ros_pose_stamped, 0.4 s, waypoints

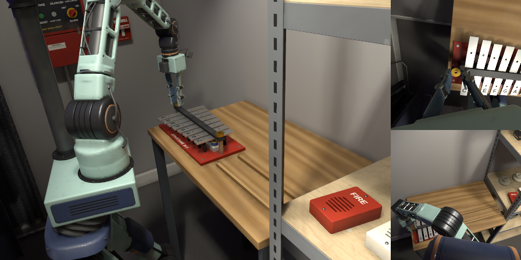R 315 421 99, 0 0 -100, 56 -83 0, 25. Base. Camera 109 -840 577, 19 88 -44, 96 -25 -10
pose: {position: {x: 0.3148, y: 0.4207, z: 0.0988}, orientation: {x: 0.955, y: 0.295, z: 0.002, w: 0.001}}
gripper: {position: 0.0250}
base: {forward: 0.0000, left: 0.0000, turn_left: 0.000}

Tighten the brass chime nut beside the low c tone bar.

pose: {position: {x: 0.3134, y: 0.4191, z: 0.0993}, orientation: {x: 0.992, y: -0.130, z: 0.003, w: 0.001}}
gripper: {position: 0.0163}
base: {forward: -0.0004, left: 0.0002, turn_left: 0.000}
